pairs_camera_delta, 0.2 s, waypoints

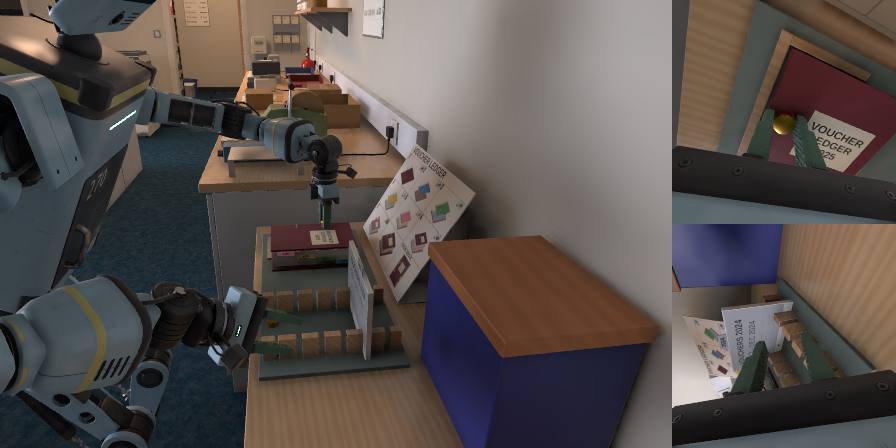R -78 184 750, 76 27 60, -31 95 -4, 40. L -31 -6 1273, -1 91 42, 31 40 -86, 24. Base. Camera 591, 1 -91 -41

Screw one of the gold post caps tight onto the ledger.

R: position x=+0 y=+0 z=+0 rotation rx=+0.2 ry=-0.2 rz=-0.3 | L: position x=+1 y=+0 z=-1 rotation rx=-0.7 ry=+46.0 rz=+21.3 grip=-24 | base forward=+0 left=+0 turn_left=+0.0
